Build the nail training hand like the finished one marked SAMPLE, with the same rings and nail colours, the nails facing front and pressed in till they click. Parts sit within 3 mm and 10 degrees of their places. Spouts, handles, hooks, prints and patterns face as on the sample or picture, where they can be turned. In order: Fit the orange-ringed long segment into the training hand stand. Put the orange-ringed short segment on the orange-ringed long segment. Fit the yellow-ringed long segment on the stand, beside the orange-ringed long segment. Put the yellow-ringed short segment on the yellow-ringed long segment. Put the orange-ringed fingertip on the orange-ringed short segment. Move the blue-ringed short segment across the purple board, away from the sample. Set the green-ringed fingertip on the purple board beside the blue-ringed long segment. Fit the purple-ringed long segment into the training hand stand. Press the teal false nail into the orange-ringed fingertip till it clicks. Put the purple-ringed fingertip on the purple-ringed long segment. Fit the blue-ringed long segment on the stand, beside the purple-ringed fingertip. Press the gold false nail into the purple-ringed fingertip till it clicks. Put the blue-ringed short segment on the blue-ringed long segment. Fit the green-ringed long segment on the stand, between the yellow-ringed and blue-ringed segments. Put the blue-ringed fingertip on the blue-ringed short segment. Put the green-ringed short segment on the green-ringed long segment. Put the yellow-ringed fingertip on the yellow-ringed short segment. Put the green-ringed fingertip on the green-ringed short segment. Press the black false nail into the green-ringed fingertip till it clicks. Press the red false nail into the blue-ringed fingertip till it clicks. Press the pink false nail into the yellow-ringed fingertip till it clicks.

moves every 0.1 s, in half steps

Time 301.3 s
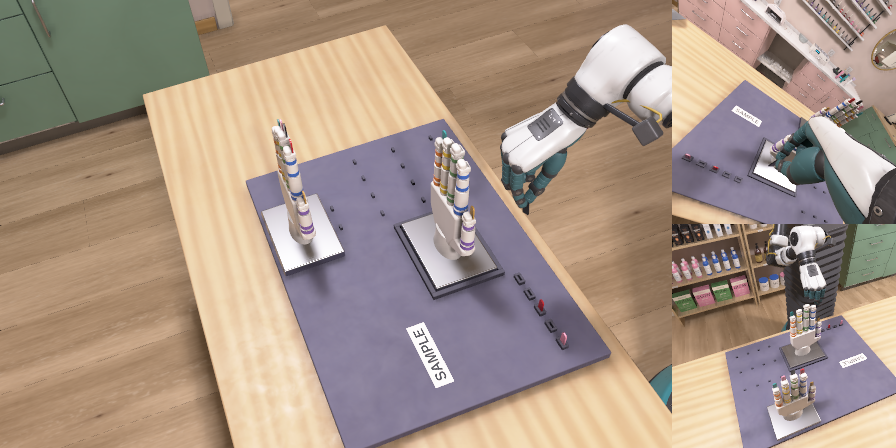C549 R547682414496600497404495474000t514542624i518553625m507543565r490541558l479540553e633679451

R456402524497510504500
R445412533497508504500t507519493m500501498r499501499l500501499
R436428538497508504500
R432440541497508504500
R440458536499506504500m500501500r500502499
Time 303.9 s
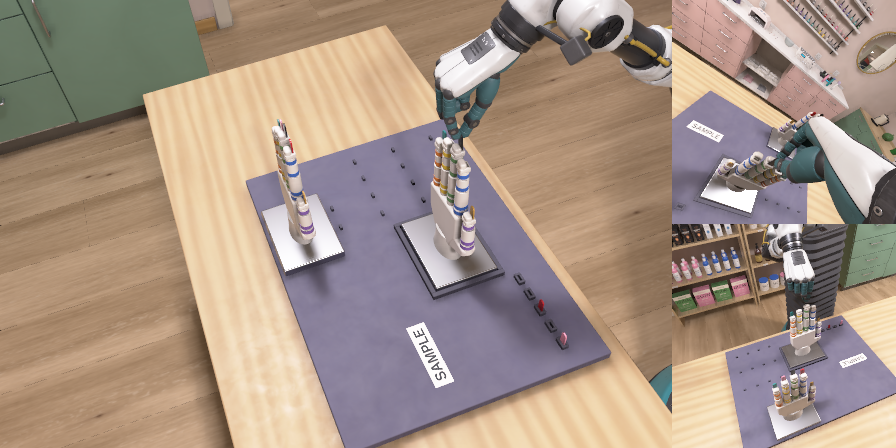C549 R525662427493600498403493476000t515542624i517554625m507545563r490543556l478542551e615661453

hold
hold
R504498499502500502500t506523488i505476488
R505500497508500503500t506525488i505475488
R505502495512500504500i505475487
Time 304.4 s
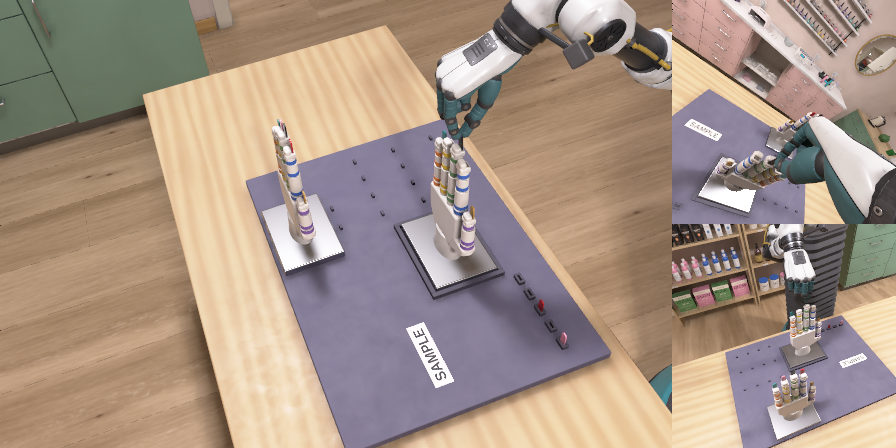C549 R525663426492600501403492476000t516543624i516554625m507545563r490543556l478542551e615662452

R505504495
R504508499
R502514500
R502516500
R504518499
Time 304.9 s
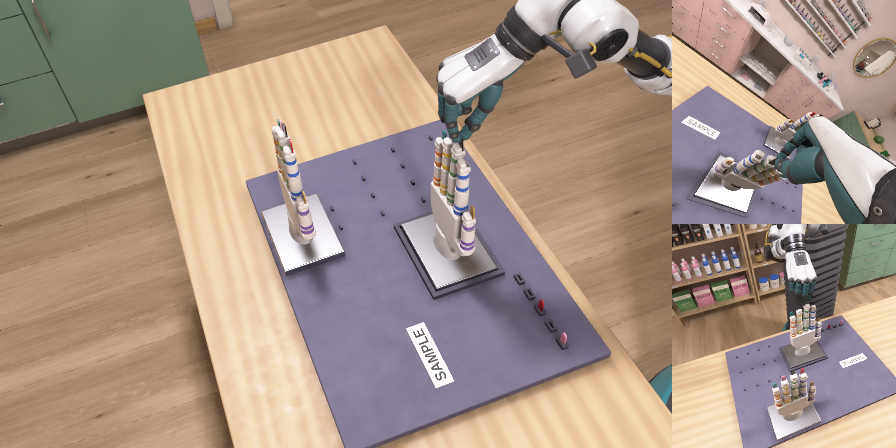C549 R526664426491600503403492475000t515543624i517554625m507545563r490543556l478542551e616663450

R504520499
R502518498
R502522498
R502526498
R502528500t503524488
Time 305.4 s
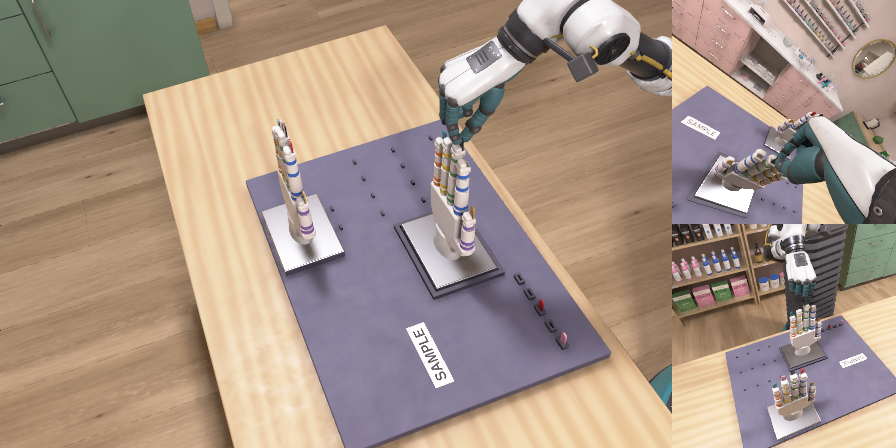C549 R526665426489599503404490475000t515543624i517554625m507545563r490543556l478542551e616664451

R498500498500500500500
R498498498500500498500
hold
hold
hold
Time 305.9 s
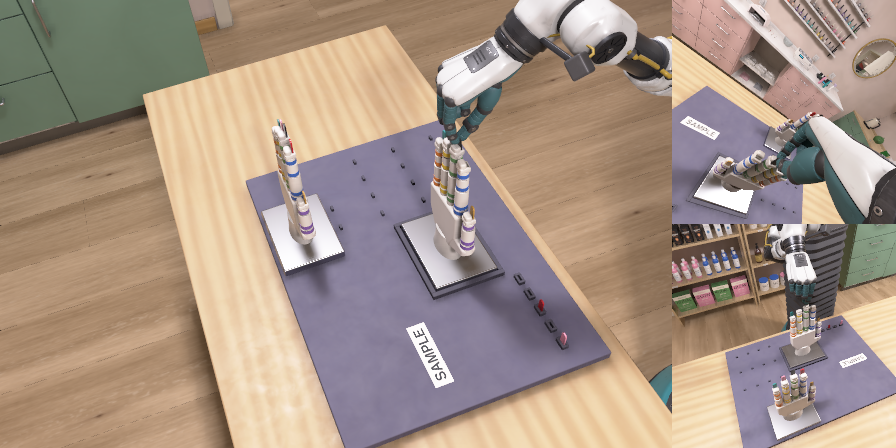C549 R525664426490599503403491475000t513544623i516554625m507545563r490543556l478542551e616664451

hold
hold
hold
hold
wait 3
R504498499500510498500
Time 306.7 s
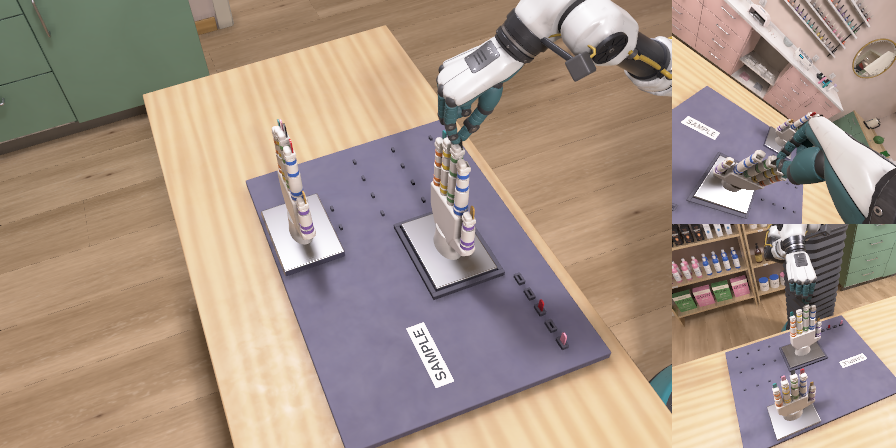C549 R525664426490599503403491476000t513544623i516554625m507545563r490543556l478542551e616664450

R504496499500520498500
R505496497500528498500
R503496496500532500500
R502498498500522500500
R502500500
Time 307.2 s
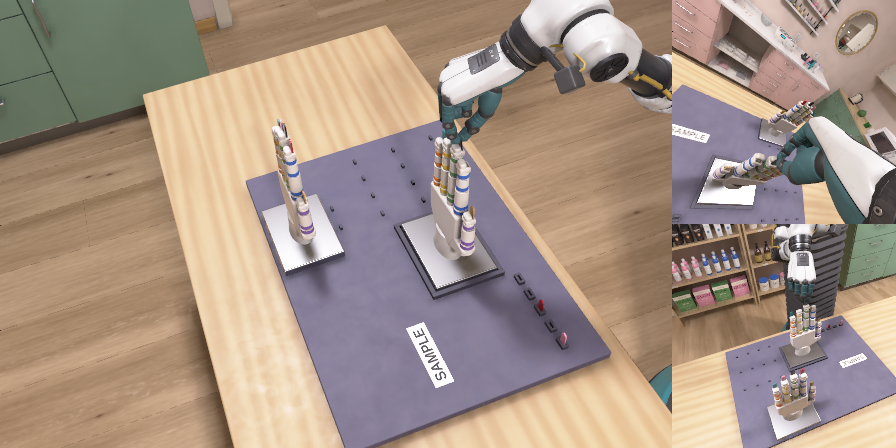C549 R525664426492600505400492497000t513544623i517554625m507545563r490543556l478542551e616665443

R504502501
Rt507523489
hold
hold
R500500500500510500500
R500500500500518500500t505518492i504480491
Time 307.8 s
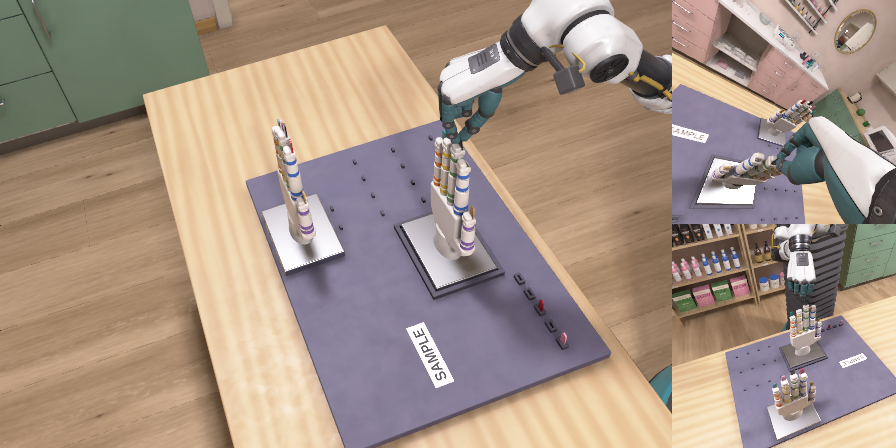C549 R525664426492600505400492499000t514544623i517554625m507545563r490543556l478542551e616665442

R500500498502516500500t501506498i501493498
Rt500499500i500501500
Rt500497500i500503500
Rt501495500i500505500
Rt502490500i499507499m500498503r500498504l501498502
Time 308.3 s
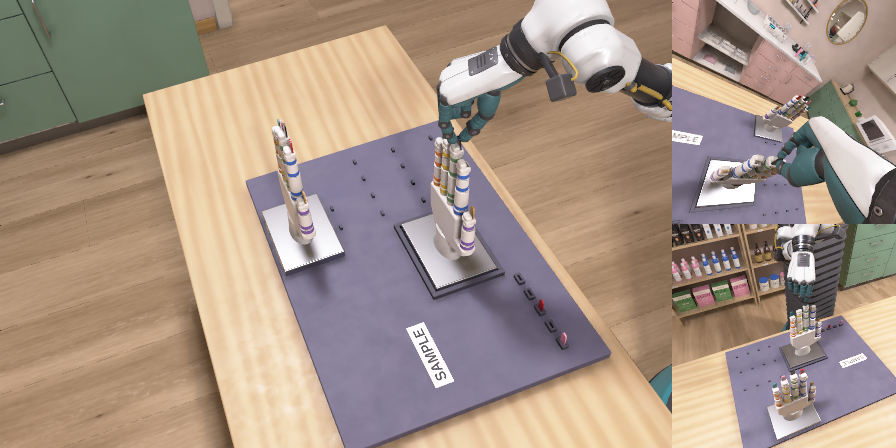C549 R525665426492599506401492506000t513540623i516558626m507545563r490543556l478542551e616665439

Rt502490501i499505500m500499503r500499503l501497503
Rt501494501m500499507r500498507l500498505
R504492499m500500504r500500504
R504472499r500500504l500500502
R505454497i500499500m500500502r500500502l501500502
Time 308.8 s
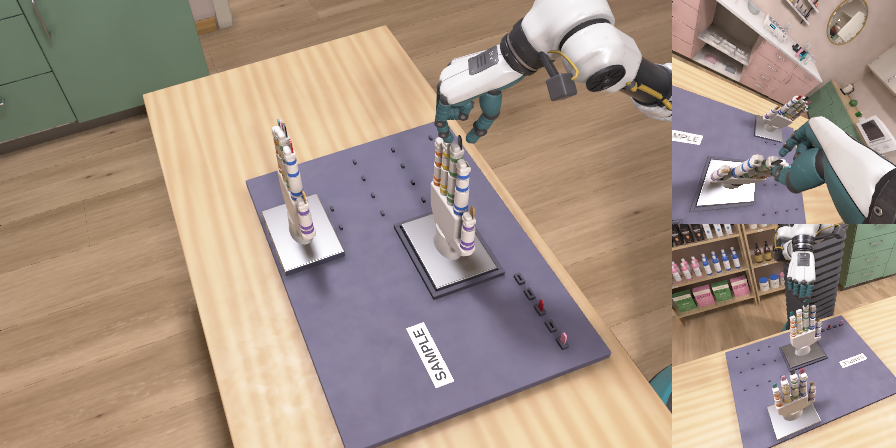C549 R525663426492599506401492506007t515532624i515563626m507544569r490541563l478539556e615665439

R514456490498498500500r500500502
R525478477498496498500m499500502
R537514465498492498500m499500502r500499501l500500502
R546548458498488498500m500500502r500499501
R551572455498484498500m500500502r500499501
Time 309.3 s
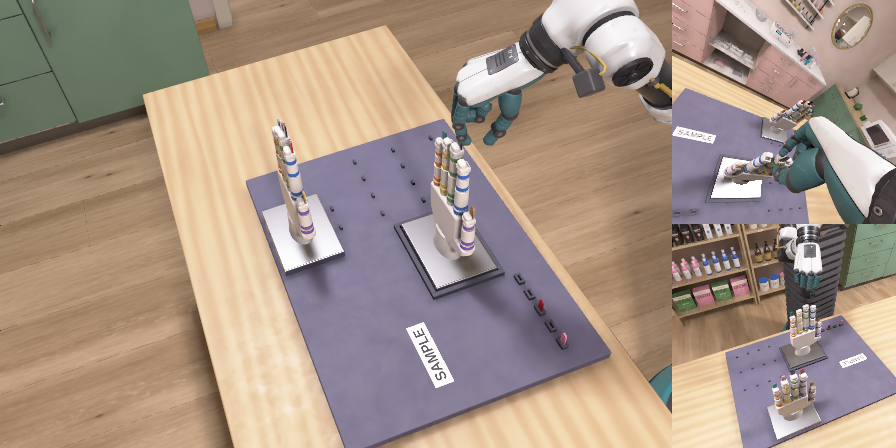C549 R532663420493600505400493501006t515532624i515562626m506543572r490541565l479539559e617668436

R551582453499482496500m500500502
R551588453499482496500
R549590454499482496500
R546588456497480495500
R546592456497480495500
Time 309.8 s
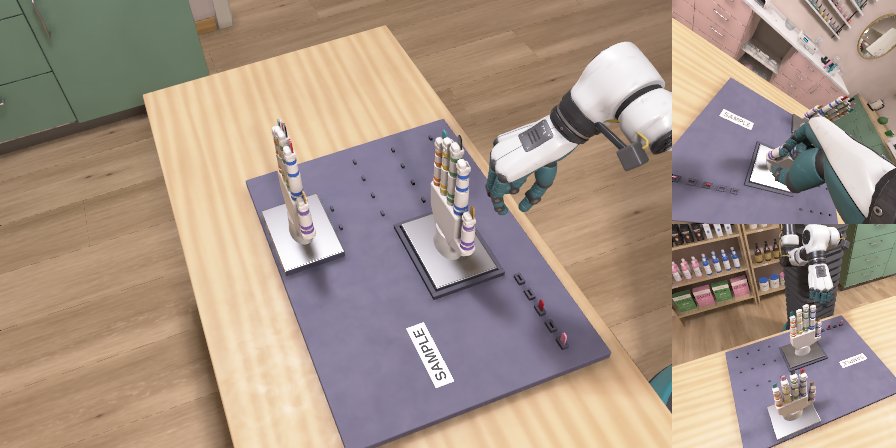C549 R544686408496600502401496484006t515532624i515562626m506543574r490540566l478539559e633681435

R544592458497482495500
R542594459499482496500
R539596465498482498500
R534594470498484498500
R523580479498488498500
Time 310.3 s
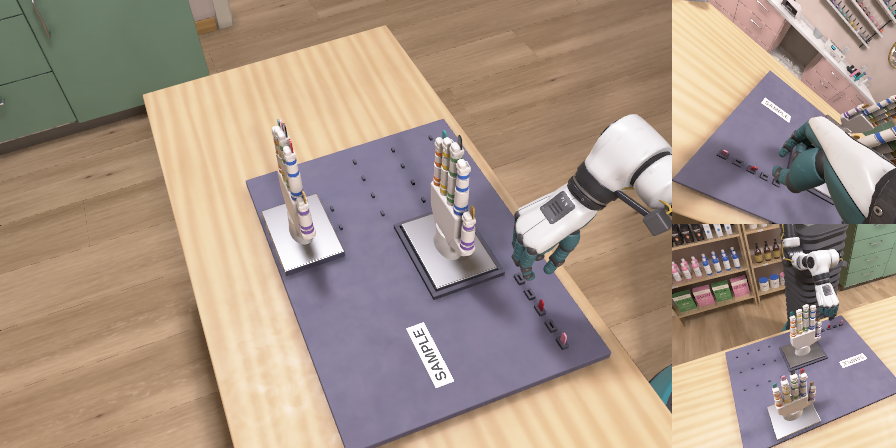C549 R554712398499600500405499469006t515532624i515562626m506543574r490540566l478539559e648689432

R514560488
R507532495500498500500
hold
R500498498
hold
hold
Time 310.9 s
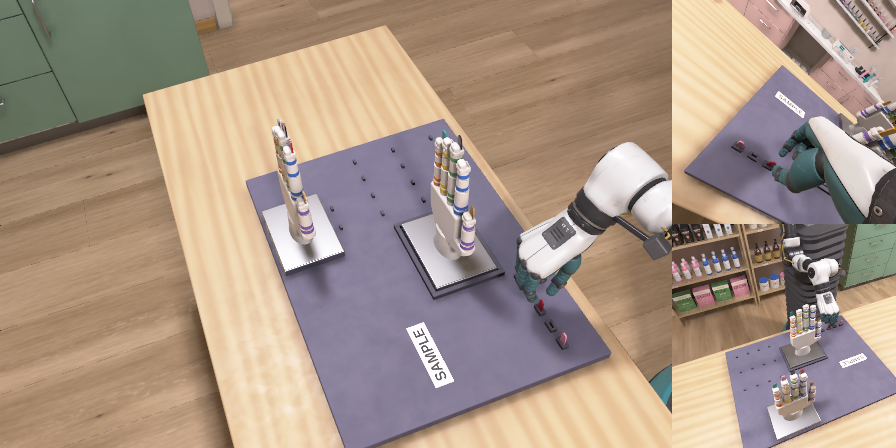C549 R555720397500600500406500466006t515532624i515562626m506543574r490540566l478539559e651690432

hold
R502502500
R502510500
R504514501
R504514499
R502510498
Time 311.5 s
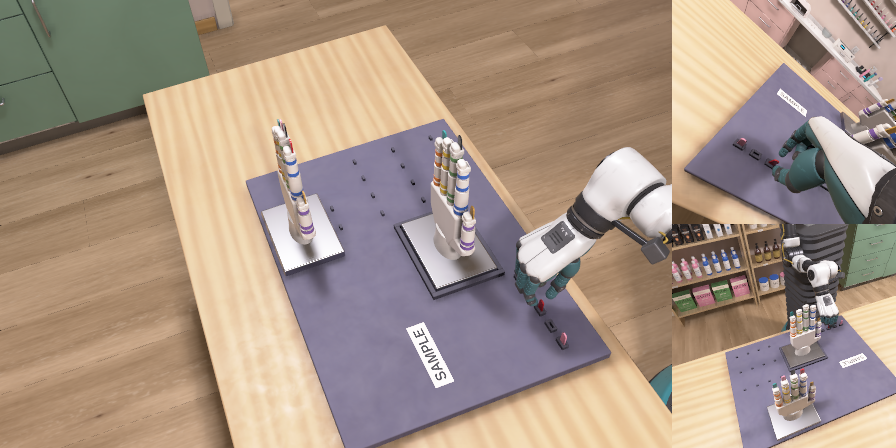C549 R556723397500600500406500466006t515532624i515562626m506543574r490540566l478539559e652690432

R502506498
hold
hold
Rt500505500i500495500
hold
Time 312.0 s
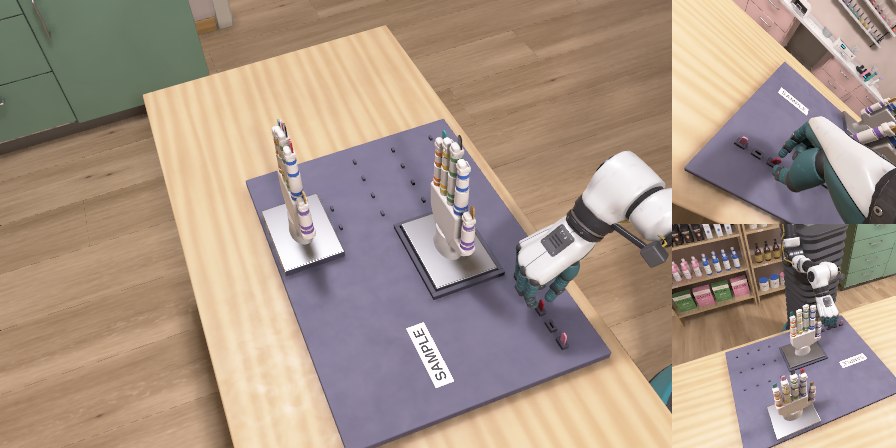C549 R556725397500600500406500466003t515534624i516560626m506543574r490540566l478539559e652690432

Rt501505500i501494500
Rt501505500i501494500
Rt500504500i501494500
Rt500504500i501495499
Rt500501499i500497499
